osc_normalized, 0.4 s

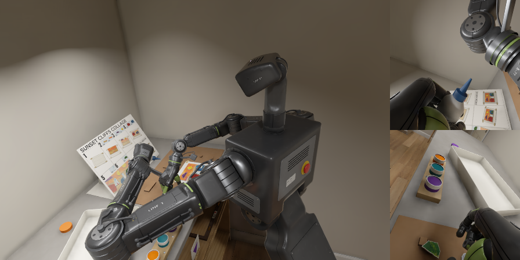R 398 170 37, -14 -1 -99, -16 99 1, 20, tips 17 22 106, 17 71 107, 6 44 74, -10 41 66, -22 39 60. L 510 229 215, 75 -7 -66, -40 74 -54, 5, tips 15 -34 123, 21 -55 125, 4 -52 124, -12 -51 121, -27 -61 109. Base. Camera -343 599 769, 71 -56 -44, -65 -75 -9

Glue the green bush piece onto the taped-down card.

[-0.014, -0.010, -0.015, 0.000, 0.000, 0.000, 0.57, 0.000, 0.000, 0.000, 0.000, 0.000, 0.000, 0.000, 0.000, 0.000, 0.000, 0.000, 0.000, 0.000, 0.000, 0.000, 0.003, -0.004, -0.002, 0.000, 0.000, 0.000, 1.00, 0.000, 0.000, 0.000, 0.000, 0.000, 0.000, 0.000, 0.000, 0.000, 0.000, 0.000, 0.000, 0.000, 0.000, 0.000, 0.000, 0.000, 0.000]
